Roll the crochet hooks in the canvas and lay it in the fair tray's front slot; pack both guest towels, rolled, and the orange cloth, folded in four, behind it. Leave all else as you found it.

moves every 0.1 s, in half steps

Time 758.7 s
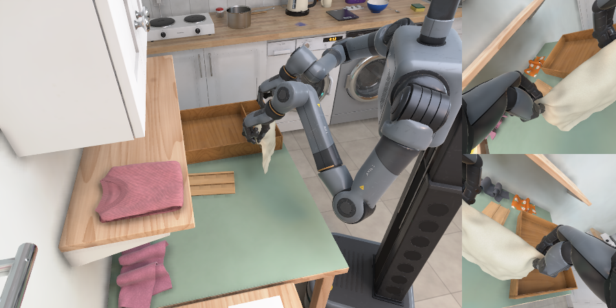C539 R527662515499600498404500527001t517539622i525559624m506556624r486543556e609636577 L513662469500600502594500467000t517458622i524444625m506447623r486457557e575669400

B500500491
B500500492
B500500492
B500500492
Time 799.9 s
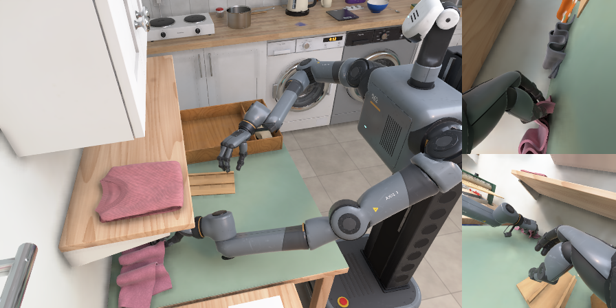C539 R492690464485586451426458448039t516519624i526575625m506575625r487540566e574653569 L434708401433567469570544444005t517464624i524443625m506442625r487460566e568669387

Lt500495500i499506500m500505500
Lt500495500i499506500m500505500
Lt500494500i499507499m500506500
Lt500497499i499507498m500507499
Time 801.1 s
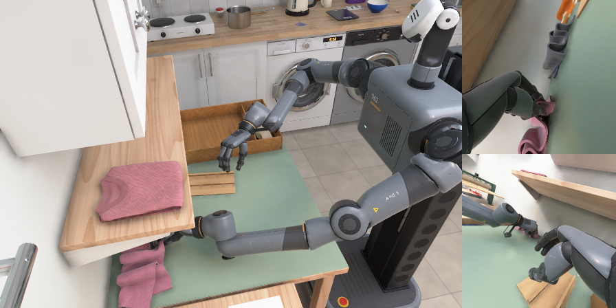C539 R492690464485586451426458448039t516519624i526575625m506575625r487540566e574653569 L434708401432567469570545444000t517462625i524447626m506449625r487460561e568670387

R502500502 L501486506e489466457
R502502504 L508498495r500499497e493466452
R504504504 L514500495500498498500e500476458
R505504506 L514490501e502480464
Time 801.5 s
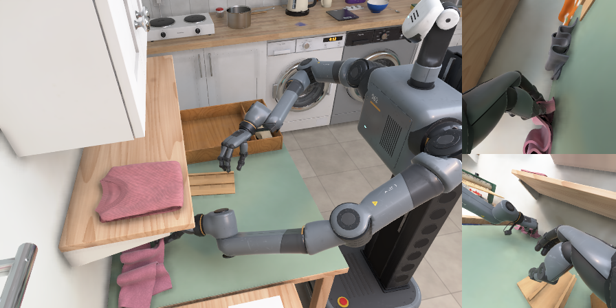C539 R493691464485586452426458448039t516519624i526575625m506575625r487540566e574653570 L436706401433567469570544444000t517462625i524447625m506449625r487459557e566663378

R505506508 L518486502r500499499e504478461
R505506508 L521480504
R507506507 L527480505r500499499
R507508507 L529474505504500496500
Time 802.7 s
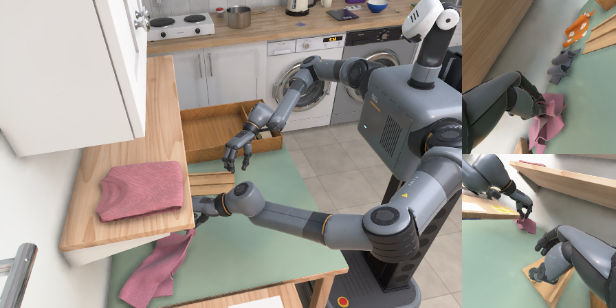C539 R497695469490588454421464449039t516519624i526575625m506575625r487540566e578652572 L461691403454587481584535459000t517462625i524447625m506449625r486457556e573636352

R507508505502504496500 L548474499516494480500
R508506503504504496500 L546474499514494480500
R508506501504502496500 L546474499514494482500
R506506501501502494500 L544474499518494482500
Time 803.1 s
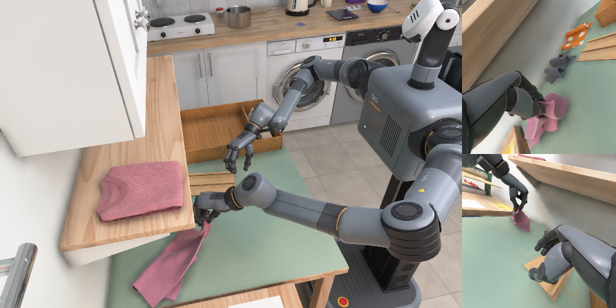C539 R498697470492589456419468451039t516519624i526575625m506575625r487540566e578652572 L471686403467594490590528467000t517462625i524447625m506449625r486457556e577627346

R506506501501502494500 L540474498522496482500
R508506501501504494500 L540474496524496483500
R508508501501504494500 L540474496525494485500
R510506501501502494500 L540474494527494485500e534466480
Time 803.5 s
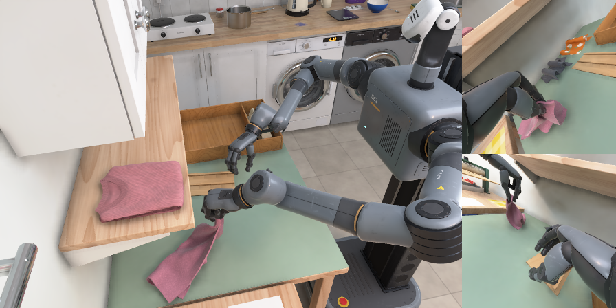C539 R500699470495590456416473452039t516519624i526575625m506575625r487540566e578652572 L481680403479597507594522475000t517462625i524447625m506449625r486457556e584620342

R510506501503502494500 L540476494526494483500
R508508503503504494500 L540476494526494483500
R508508501501504494500 L539476492527496485500
R510506501501502494500 L537476492527496485500
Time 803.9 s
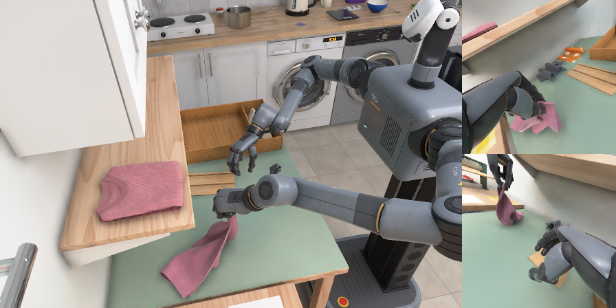C539 R502700470499591458414478454039t516519624i526575625m506575625r487540566e579652573 L490675402490596527597515483000t517462625i524447625m506449625r486457556e592614338

R510506501501502494500 L535478492526494483500
R508506503501502494500 L533478493526494483500
R508506503503504494500 L531480493527496485500
R510504501503504494500 L529480493527496485500
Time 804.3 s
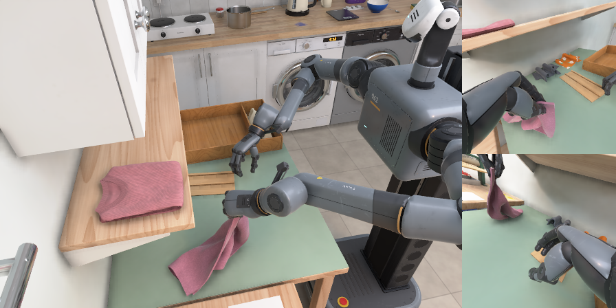C539 R504702471502591460412483456039t516519624i526575625m506575625r487540566e579651573 L497670401499589546599507489000t517462625i524447625m506449625r486457556e599610335

R510504501501502494500 L527482493526494483500
R510504501501502494500 L525482493527494487500
R510502501499502494500 L524484496525492493500
R510502501500504496500 L522484496526490495500
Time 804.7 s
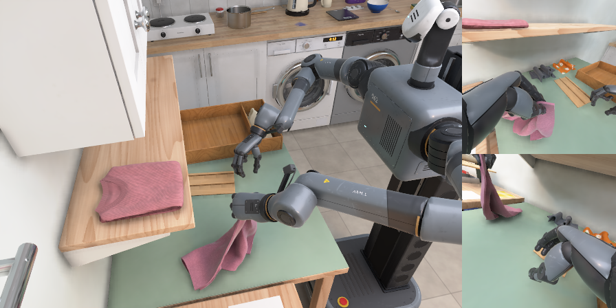C539 R507702471506591460411487457039t516519624i526575625m506575625r487540566e579651573 L503666401502578563600501496000t517462625i524447625m506449625r486457556e606609333

R510504499500504496500 L521486494526490497500
R510504497500502496500 L519486494526490499500
R512502497498502496500 L517488494526490501500
R512502497498502496500 L516488496526492501500
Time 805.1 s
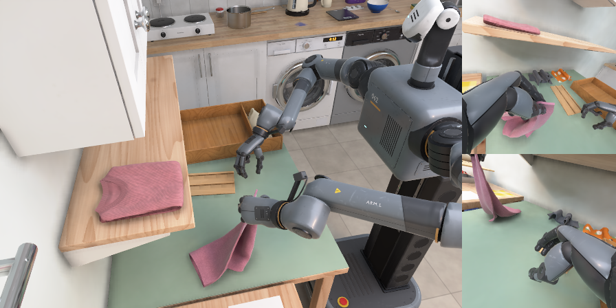C539 R509703470507591459409489459039t516519624i526575625m506575625r487540566e580652573 L507663400497564577600501503000t517462625i524447625m506449625r486457556e613610332

R510502497500502496500 L514490497522492500500
R508502497500502496500 L512492497518492500500
R506502497 L508492497516494500500
R506502497498502498500 L506494499512496499500
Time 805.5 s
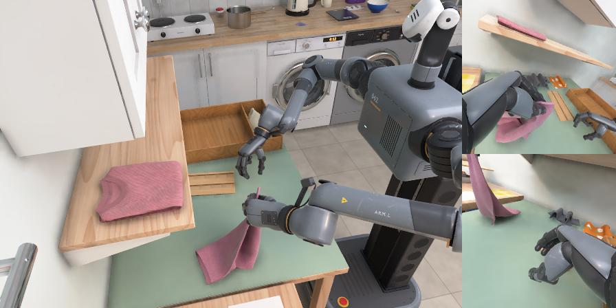C539 R511703470509590458409491461039t516519624i526575625m506575625r487540566e581652573 L509661399492553585600501509000t517462625i524447625m506449625r486457556e617611331

L504496500508498499500
R502500500 L502498500506498499500
R502498500
L500500500
hold
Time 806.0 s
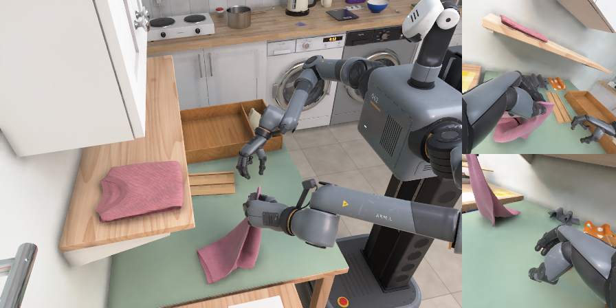C539 R511703470509590457408491461039t516519624i526575625m506575625r487540566e581653573 L509660399491550586599500510000t517462625i524447625m506449625r486457556e618612330

hold
hold
hold
L502502502
hold
L500500500
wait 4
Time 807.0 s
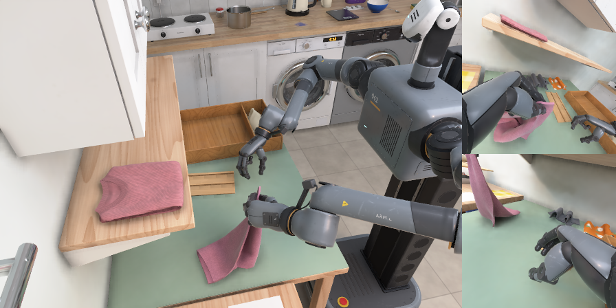C539 R511703470509590457408491461039t516519624i526575625m506575625r487540566e581653573 L509660399492550586599500510000t517462625i524447625m506449625r486457556e618612330

R500494500 L500494500e500492500
R500482500e496476500 L500480500e498478500
R500466500e496462500 L500466500e500464500
R500454500e498456500 L502456500e502458500
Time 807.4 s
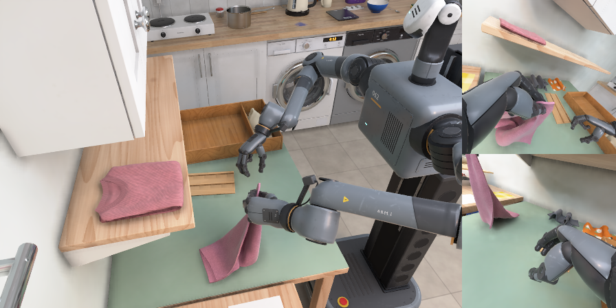C539 R511699470509590457408491461039t516519624i526575625m506575625r487540566e581648574 L509656399491550586599500510000t517462625i524447625m506449625r486457556e618607331

R502446500e498450502 L502446500e504452500
R502452500e498454500 L502450500e502454500
R500458502e500458500 L500456500e500458500
R498462502e500460500 L500462500e498460500
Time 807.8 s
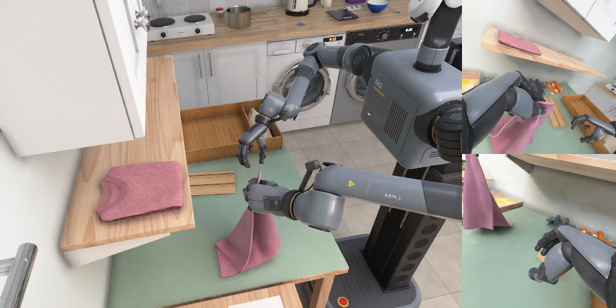C539 R511688470509590457408491461039t516519624i526575625m506575625r487540566e581638574 L509645399491550586599500510000t517462625i524447625m506449625r486457556e618597331

R500462500e500460500 L500462500e500460500
R500462500e500462498 L500462502e500460500
R500458500e500460500 L500460502e500460500
R500462500e500462500 L500462500e500462500
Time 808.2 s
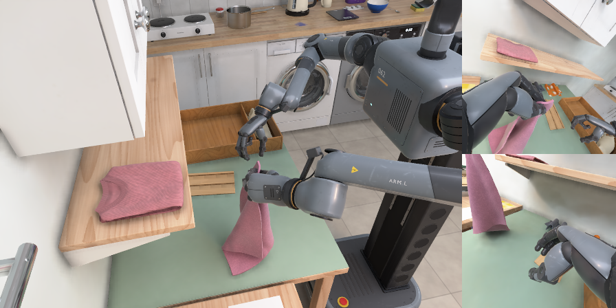C539 R511680470509590457408491461039t516519624i526575625m506575625r487540566e581629574 L509637400491550586599500510000t517462625i524447625m506449625r486457556e618588331

R500472500e500468498 L500470500e498466500
R500486500e502482498 L500486500e498478498
Le498492500
hold
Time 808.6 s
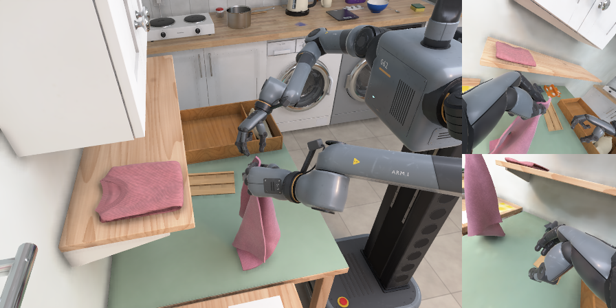C539 R511676470509590458408491461039t516519624i526575625m506575625r487540566e581624573 L509633400492550586600500510000t517462625i524447625m506449625r486457556e617583331

hold
hold
hold
hold
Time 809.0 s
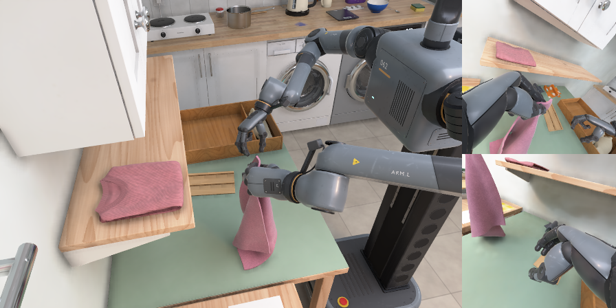C539 R511676470509590457408491461039t516519624i526575625m506575625r487540566e581625574 L509633399492550586599500510000t517462625i524447625m506449625r486457556e617584331

hold
hold
hold
hold
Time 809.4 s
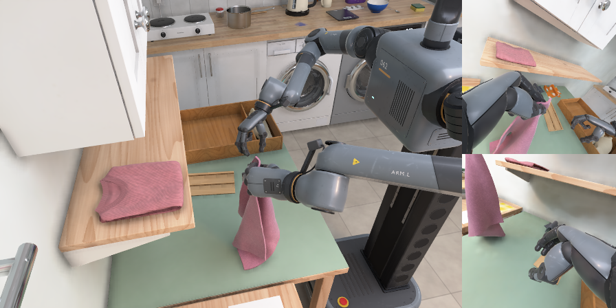C539 R511676470509590457408491461039t516519624i526575625m506575625r487540566e581625574 L509633399492550586599500510000t517462625i524447625m506449625r486457556e617584331

hold
hold
hold
hold
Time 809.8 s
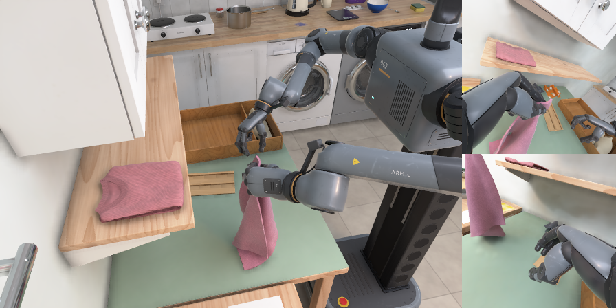C539 R511676470509590457408491461039t516519624i526575625m506575625r487540566e581625574 L509633399491550586599500510000t517462625i524447625m506449625r486457556e617584331

hold
hold
hold
hold
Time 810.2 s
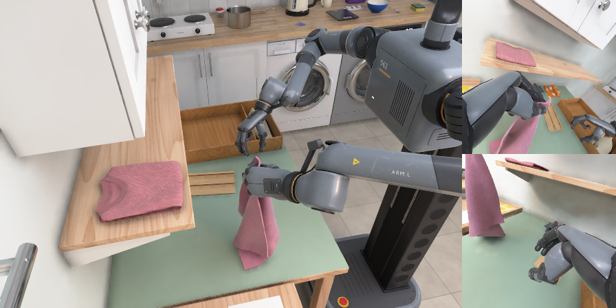C539 R511676470509590457408491461039t516519624i526575625m506575625r487540566e581625574 L509633399491550586599500510000t517462625i524447625m506449625r486457556e617584331

hold
hold
hold
hold
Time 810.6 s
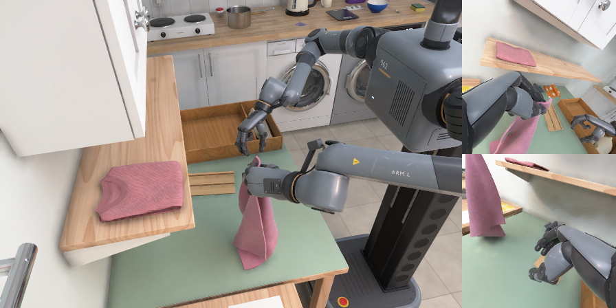C539 R511676470509590457408491461039t516519624i526575625m506575625r487540566e581625574 L509633399491550586599500510000t517462625i524447625m506449625r486457556e617584331

hold
hold
hold
hold
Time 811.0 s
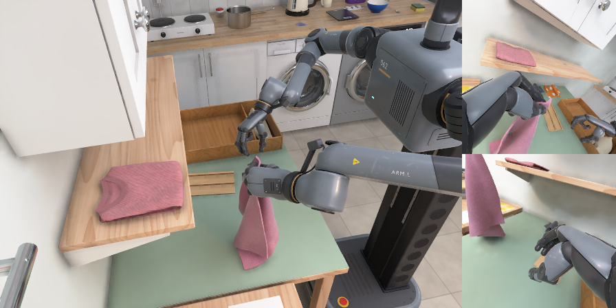C539 R511676470509590457408491461039t516519624i526575625m506575625r487540566e581625574 L509633399491550586599500510000t517462625i524447625m506449625r486457556e617584331

hold
hold
hold
hold
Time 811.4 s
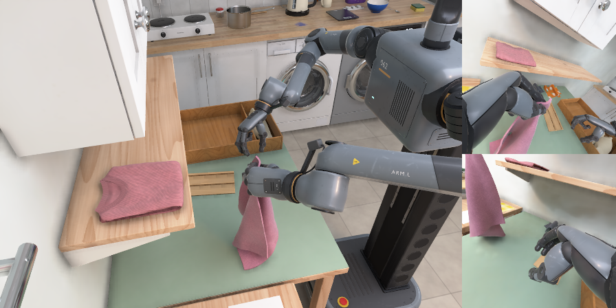C539 R511676470509590457408491461039t516519624i526575625m506575625r487540566e581625574 L509633399491550586599500510000t517462625i524447625m506449625r486457556e617584331

hold
hold
hold
hold
hold
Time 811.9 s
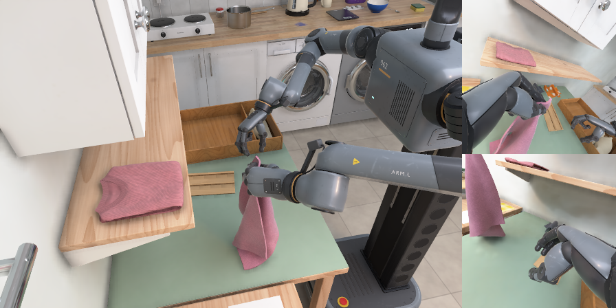C539 R511676470509590457408491461039t516519624i526575625m506575625r487540566e581625574 L509633399491550586599500510000t517462625i524447625m506449625r486457556e617584331

hold
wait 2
R495500492498500498500
R488500481496500496500
R481500472491500495500
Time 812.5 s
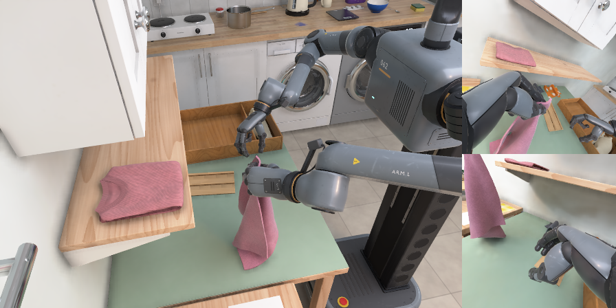C539 R510676468510589456408491461039t516519624i526575625m506575625r487540566e579626572 L509633400491550586599500510000t517462625i524447625m506449625r486457556e617584331

R474500464487500493500
R469502457485500492500
R465502449483500490500
R460502442479502488500
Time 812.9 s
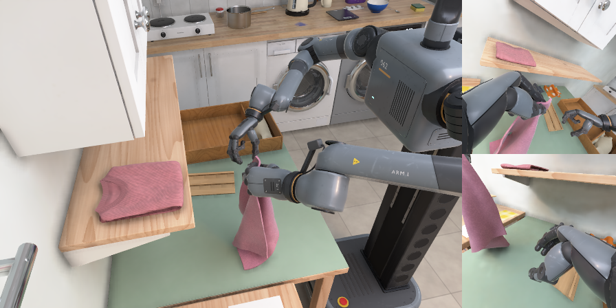C539 R503676458516583446408493462039t516519624i526575625m506575625r487540566e572632566 L509633399491550586599500510000t517462625i524447625m506449625r486457556e617583331

R459504438476502486500t501501500i500499500m500499500
R463502437476500486500
R468504439476500486500
R474504440474502487500i500499500m500499500
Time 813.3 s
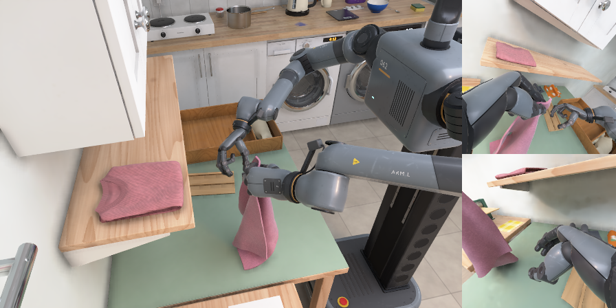C539 R495677444525570433407497463038t517520624i526574625m506574625r487540566e563638555 L509633399491550586599500510000t517462625i524447625m506449625r486457556e617583331

R480504444474502487500
R489506449476502486500t500501500
R495506452477502488500
R501510454479500490500
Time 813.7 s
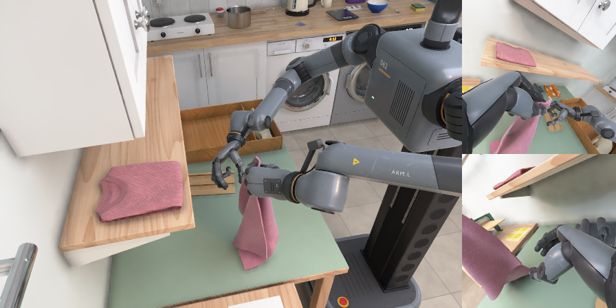C539 R493677431530553421407500464036t517520624i526573625m506573625r487540566e559642546 L509633399491550586599500510000t517462625i524447625m506449625r486457556e617583331

R503512453483500492500e491514467
R505518455485502493500e493516467
R506522459487502495500e497518468
R506520465490500497500e499518470
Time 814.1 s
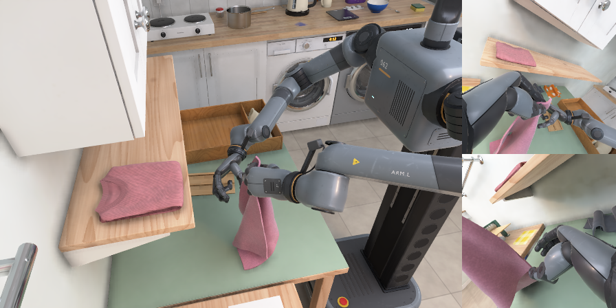C539 R494681421533541415407500464036t517521624i526573625m506573625r487540566e558646539 L509633399491550586599500510000t517462625i524447625m506449625r486457556e617583331

R507516469492500497500
R507514473
R507512475
R508510477
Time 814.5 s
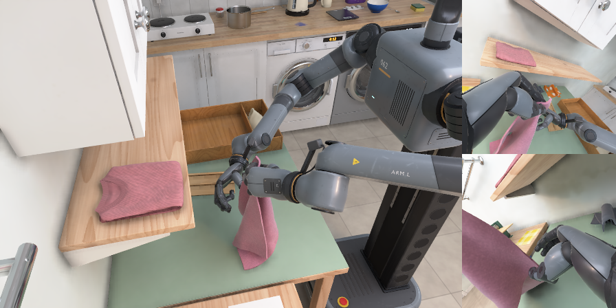C539 R495683415533538414407500464036t517521624i526573625m506573625r487540566e558649534 L509633399491550586599500510000t517462625i524447625m506449625r486457556e617583331

R508508479
R507506485
R507506489
R505504493
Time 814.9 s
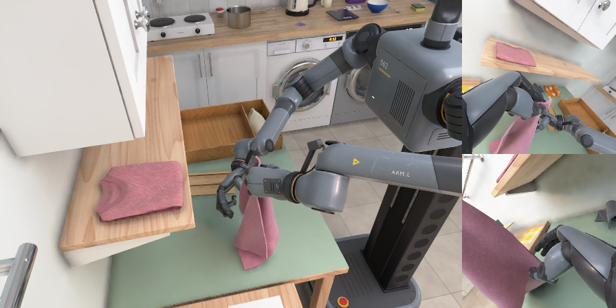C539 R497685411533538414407500464036t517521624i526573625m506573625r487540566e558651531 L509633399491550586599500510000t517462625i524447625m506449625r486457556e617583331

R505504493
hold
hold
R500500500
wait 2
Rt500501500i500499500
Rt500506499i500497499m500497499r500500499
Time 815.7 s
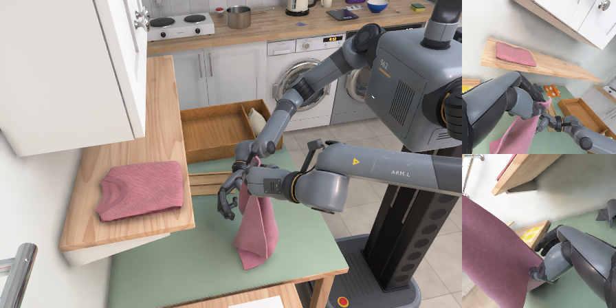C539 R497686410533538414407500464036t517521624i526573625m506573625r487540566e558651530 L509633399492550586599500510000t517462625i524447625m506449625r486457556e617583331

Rt500502500i500498500m500498500r500500501
Rt500504500i500498500m500498500r500501500
Rt501510498i500495499m500495499r500501498
Rt500502500i500499500m500499500r500500499
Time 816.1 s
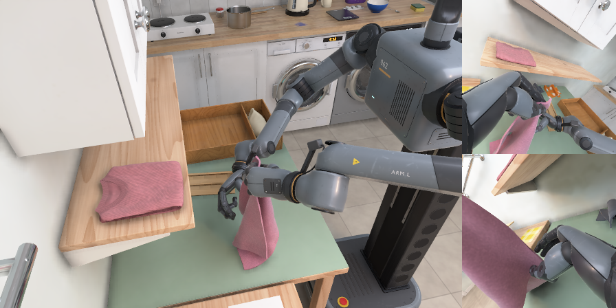C539 R497686410533538414407500464026t517527623i526569624m506570624r487541566e558651530 L509633399492550586599500510000t517462625i524447625m506449625r486457556e617583331

Rt500505499i500497500m500497499r500500499
Rt499496501i500501501m500501501r500499502
Rt500504500i500498500m500497500r500500501
Rt499497501i500499500m500499501r500500501
Rt500499500i500499500m500500501
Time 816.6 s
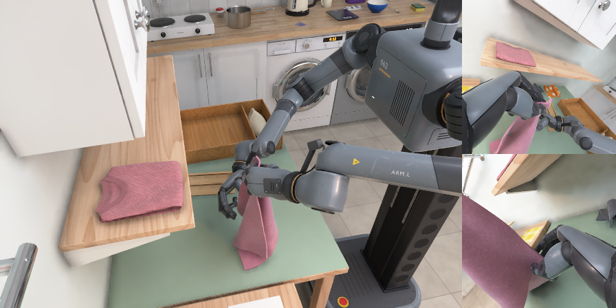C539 R497686410533538414407500464021t517530623i525567624m506567624r487540566e558651530 L509633399491550586599500510000t517462625i524447625m506449625r486457556e617583331

Rt500504499i500497499m500498499r500500499
Rt500501500i500499500m500497500r500500501
Rt500502500i500499500m500498499r500499500
Rt501508498i500496499m500495498r500500498
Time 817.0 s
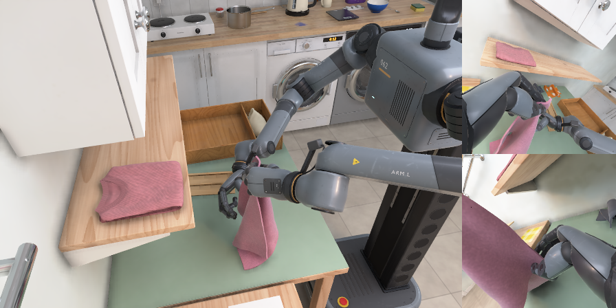C539 R497686410533538414407500464019t517530623i525566624m506565624r487540567e558651530 L509633399491550586599500510000t517462625i524447625m506449625r486457556e617583331

Rt500499500i500499500m500499500r500501500
Rt500501500m500499500r500500501
Rt500506499i500497500m500497500r500500499
Rt500500501i500497501m500498501r500500501
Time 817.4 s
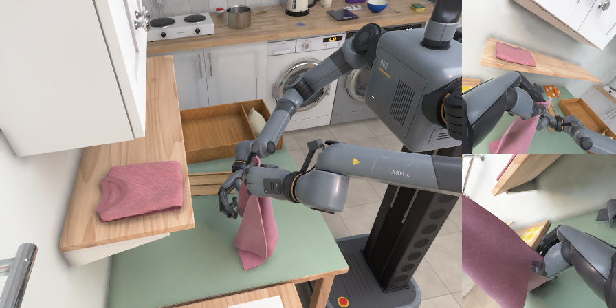C539 R497686410533538414407500464010t517536622i525563624m506561623r487540566e558651530 L509633399491550586599500510000t517462625i524447625m506449625r486457556e617583331

Rt500498501i500501501m500501501
Rt500504499i500497499m500497499r500500499
Rt500499501i500499500m500499501r500499500
Rm500501500r500499500
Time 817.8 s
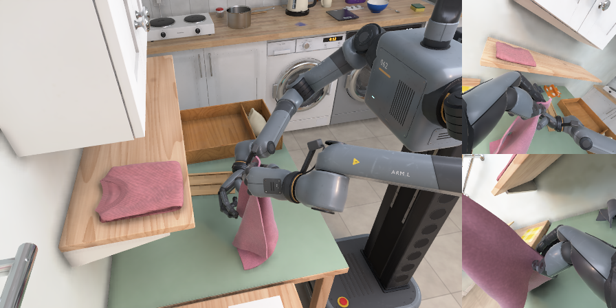C539 R497686410533538414407500464009t517535623i525561624m506560624r487540566e558651530 L509633399491550586599500510000t517462625i524447625m506449625r486457556e617583331

Rt500502500i500498500m500499500
Rt500501500i500498500m500497500r500501500
Rt500505498i500497499m500498499
Rt501511496i500494498m500495498r500501498
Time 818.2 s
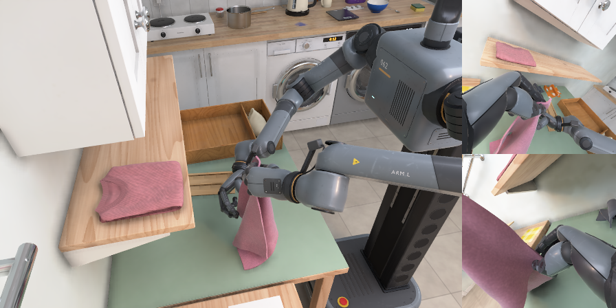C539 R497686410533538414407500464004t517538622i525558624m506558624r487541566e558651530 L509633399491550586599500510000t517462625i524447625m506449625r486457556e617583331

Rt501516494i499492497m500493497r500500497
Rt502515495i499493498r500500497
Rm500495498r500500497
Rr500500497
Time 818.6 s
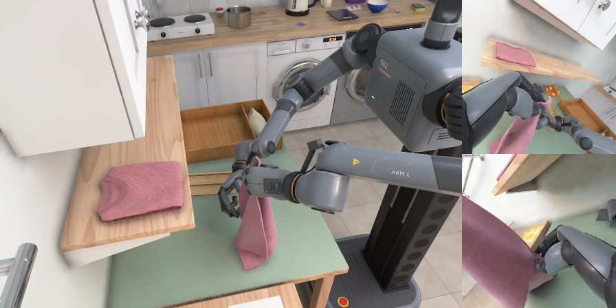C539 R497686410533538414407500464000t517540622i525558624m506556623r487541562e558651530 L509633399491550586599500510000t517462625i524447625m506449625r486457556e617583331

Rt502515494i499491497m500494497r500500497
Rr500500497
hold
Rr500501497
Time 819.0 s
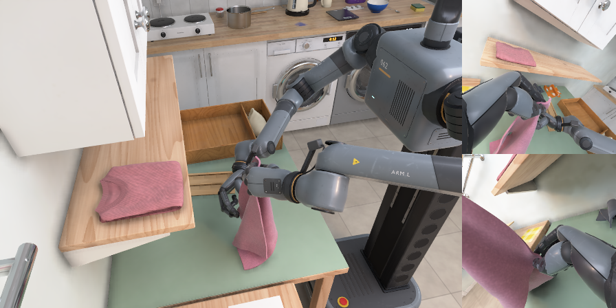C539 R497686410533538414407500464000t517540622i525558624m506556623r487541559e558651530 L509633399491550586599500510000t517462625i524447625m506449625r486457556e617583331

hold
hold
R500494504502500502500r500501499
R499488510504500502500 L500500498
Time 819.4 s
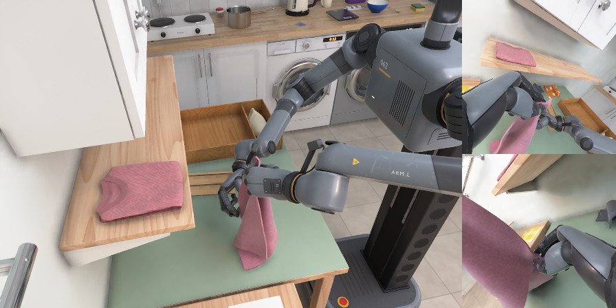C539 R497685411533539414407500464000t517540622i525558624m506556623r487542557e559651530 L509633399492550586599500510000t517462625i524447625m506449625r486457556e617583331

R496482517506500501500 L498498498
R494478523508500503500 L496498498
R495472527511502505500 L494498497502500502500
R493466531513502505500 L494500497
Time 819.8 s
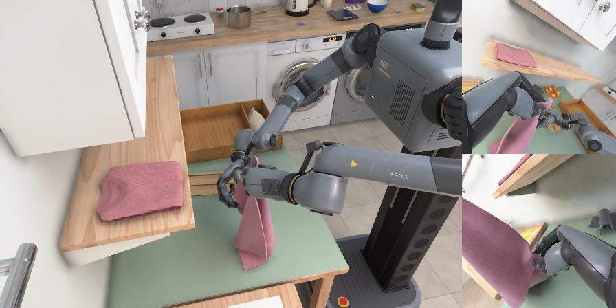C539 R496680416531546417406500465000t517540622i525558624m506556623r486542556e560651534 L508633399491549587599500510000t517462625i524447625m506449625r486457556e617584331

R492460535515500505500 L493500495
R488456537517500506500 L491500495502500500500
R488456535517502508500 L489500495
R489454533517502506500 L487500493
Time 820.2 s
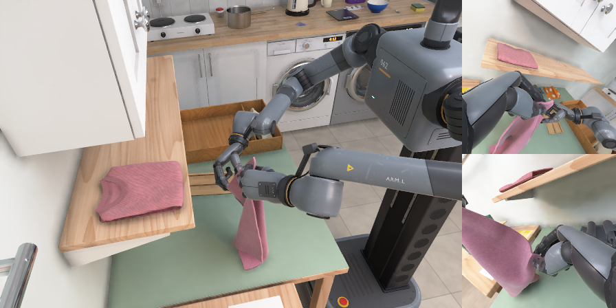C539 R494671424527557423406500467000t517540622i525558624m506556623r486542556e560647540 L506633397491548587599500510000t517462625i524447625m506449625r486457556e615585330

R491456529517500506500 L487498493502500502500
R489456525517500506500 L489500493
R488456519519502506500 L487500493
R492456515519502506500e479464510 L485500493502500500500e492516499
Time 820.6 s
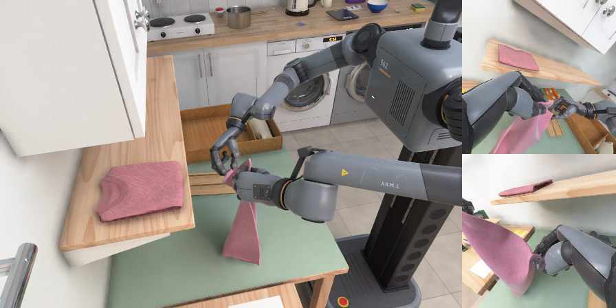C539 R491662429524569431405500468000t517540622i525558624m506556623r486542556e557641544 L503633396491547588600501510000t517462625i524447625m506449625r486457556e614587330

R491458513517502506500 L485502492e494524497
R489460511519502506500 L487502491502500500500
R491460509519502506500 L485502492
R491460507519502506500 L483506494504500502500
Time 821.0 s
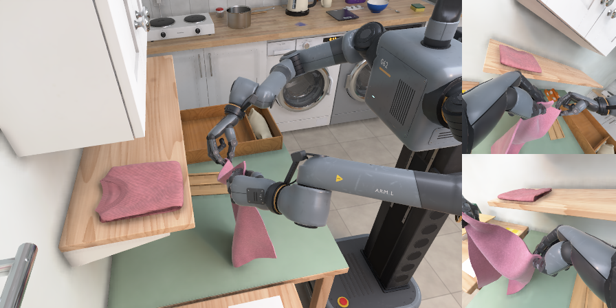C539 R489653432519579441405500469000t517540622i525558624m506556623r486542556e552633544 L499633394491546588600500510000t517462625i524447625m506449625r486457556e612591330

R487460507519502504500 L481508494
R486460505517502504500 L481508492502498500500e488522501
R486460503517502506500 L481510492502498500500e490526501
R488462503519502506500 L481510492502500500500e488528501
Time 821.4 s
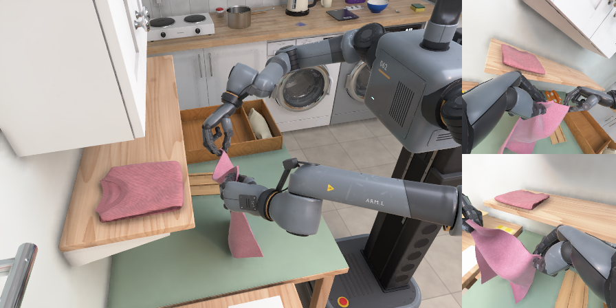C539 R486645434514586452404500471000t517540622i525558624m506556623r486542556e547627542 L495635393491544589599500510000t517462625i524447625m506449625r486457556e609596330

R488464501517502504500 L481508492502500500500e484522502
R490470499515502505500 L483510492502500500500e486516503
R492476499513500505500 L487508495502500502500
R492482499510500503500 L490506497
